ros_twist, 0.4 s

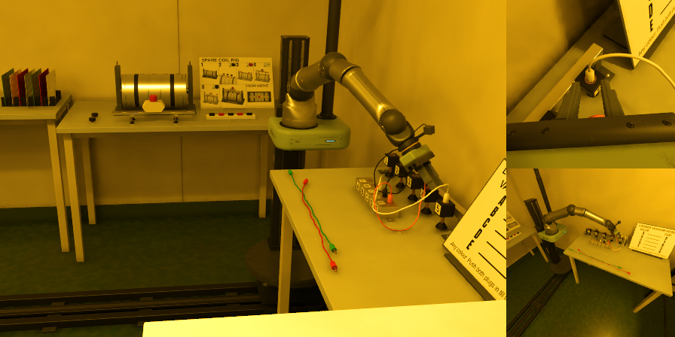R 837 243 954, 53 47 -71, 67 -74 1, 28. Base. Camera 2217 -485 1545, -93 12 -35, 12 99 2

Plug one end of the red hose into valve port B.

twist: {linear: {x: -0.154, y: -0.158, z: 0.128}, angular: {x: -0.03, y: 0.50, z: -0.12}}
gripper: {position: 0.028}
cmd_vel: {linear: {x: 0.000, y: 0.000}, angular: {z: 0.000}}
